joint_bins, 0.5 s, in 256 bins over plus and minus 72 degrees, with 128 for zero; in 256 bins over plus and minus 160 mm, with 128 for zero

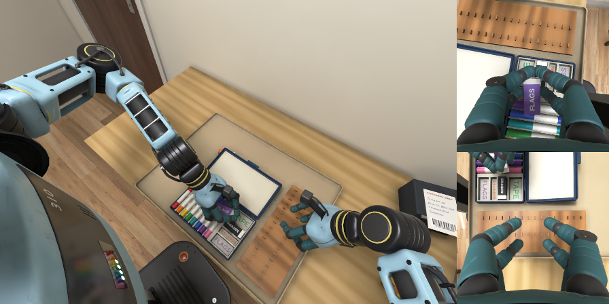R joints 73 62 -85 108 106 -67 29, 430 -162 903, -9 49 -87, 99 16 0, 30, tips 19 -23 131, 19 23 131, -19 23 131, -19 -23 131. L joints 75 40 -106 129 -131 45 -62, 339 -29 861, 17 -56 -81, -96 -29 0, 0, tips 19 9 131, 19 -4 131, -19 -21 131, -19 19 131. Torso joints 692. Base. Camera 225 -176 1431, 35 43 -83, 75 -67 -3

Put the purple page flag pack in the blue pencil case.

128 128 128 128 128 128 128 69 128 128 128 128 128 128 128 128 128 128 128 128 118 118 125 125 115 128 130 0 128 128 128 128 128 128 128 128 128 128 128 128 128 128 128 128
